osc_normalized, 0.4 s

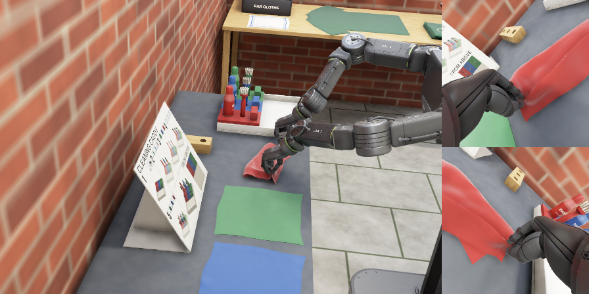R 585 -142 38, 1 0 -100, 98 -17 1, 0, tips 15 31 104, 22 43 105, 5 41 105, -8 36 47, -18 36 43. L 616 81 38, 1 0 -100, -98 18 -1, 0, tips 13 -32 103, 20 -42 105, 4 -39 104, -8 -36 47, -18 -35 43. Base. Camera 637 1603 996, 9 -86 -50, -99 -13 4

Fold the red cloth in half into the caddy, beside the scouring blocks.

[0.000, 0.000, 0.000, 0.000, 0.000, 0.000, 1.00, 0.000, 0.000, 0.000, 0.000, 0.000, 0.000, 0.000, 0.000, 0.000, 0.000, 0.000, 0.000, 0.000, 0.000, 0.000, 0.000, 0.000, 0.000, 0.000, 0.000, 0.000, 1.00, 0.000, 0.000, 0.000, 0.000, 0.000, 0.000, 0.000, 0.000, 0.000, 0.000, 0.000, 0.000, 0.000, 0.000, 0.000, 0.000, 0.000, 0.000]
